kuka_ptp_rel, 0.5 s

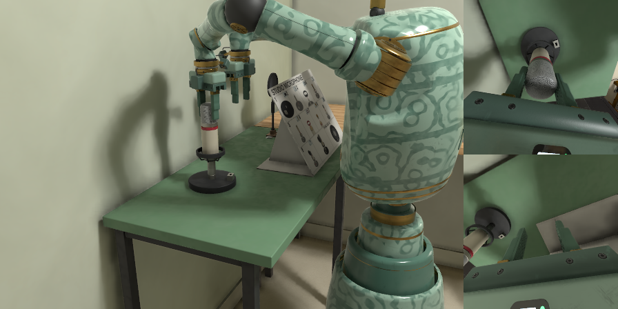R joints 106 34 -90 101 -120 113 50, 486 -140 220, 0 1 -100, -34 -94 -1, 53. L joints 126 15 -121 85 145 -86 139, 526 79 219, 0 1 -100, -83 55 1, 47. Torso joints 297. Base. Camera 124 1264 528, 26 -91 -33, -96 -26 -3

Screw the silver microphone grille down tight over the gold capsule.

R: PTP_REL {A1 0.00, A2 0.04, A3 0.01, A4 0.05, A5 0.00, A6 -0.01, A7 0.01}
L: PTP_REL {A1 -7.92, A2 3.63, A3 12.25, A4 0.69, A5 -6.72, A6 -10.15, A7 -42.88}
L: GRIP(41.2)
